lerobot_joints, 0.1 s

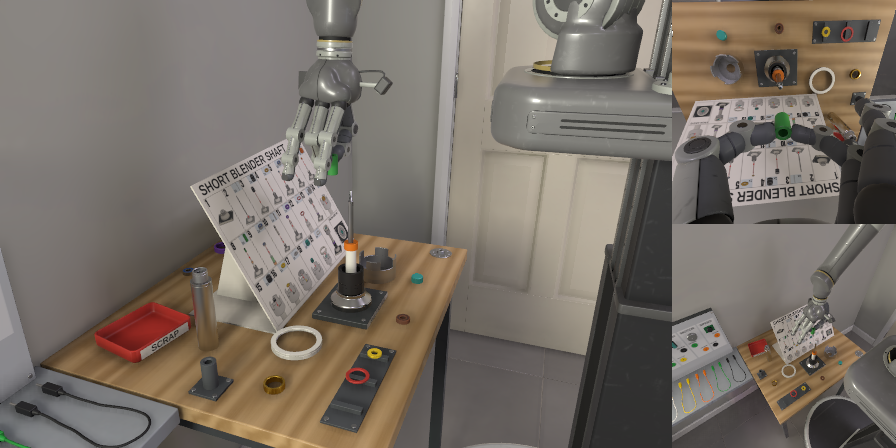R joints 26 23 30 135 -24 29 -74, 439 28 1070, 3 7 -100, 11 99 7, 15, tips 0 -21 157, 30 95 176, 0 17 160, -30 95 176. Torso joints 949. Base. Camera 104 885 1326, 33 -87 -38, -94 -35 -1
{"j1.pos": 26.2, "j2.pos": 22.9, "j3.pos": 29.6, "j4.pos": 134.6, "j5.pos": -24.2, "j6.pos": 28.5, "j7.pos": -74.3, "grip.pos": 10, "thumb_x.pos": 0.0, "thumb_y.pos": -21.1, "thumb_z.pos": 157.1, "index_x.pos": 30.3, "index_y.pos": 95.1, "index_z.pos": 176.0, "middle_x.pos": 0.0, "middle_y.pos": 16.9, "middle_z.pos": 159.6, "ring_x.pos": -30.3, "ring_y.pos": 94.7, "ring_z.pos": 176.4, "t1.pos": 949.2, "forward.pos": 0.0, "left.pos": 0.0, "turn_left.pos": 0.0}

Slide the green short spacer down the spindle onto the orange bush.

{"j1.pos": 26.0, "j2.pos": 23.3, "j3.pos": 29.5, "j4.pos": 134.2, "j5.pos": -24.4, "j6.pos": 28.7, "j7.pos": -74.2, "grip.pos": 0, "thumb_x.pos": 0.0, "thumb_y.pos": -16.6, "thumb_z.pos": 155.0, "index_x.pos": 30.3, "index_y.pos": 95.6, "index_z.pos": 175.9, "middle_x.pos": 0.0, "middle_y.pos": 9.9, "middle_z.pos": 156.5, "ring_x.pos": -30.3, "ring_y.pos": 94.6, "ring_z.pos": 176.5, "t1.pos": 949.2, "forward.pos": -33.5, "left.pos": 0.0, "turn_left.pos": -0.1}
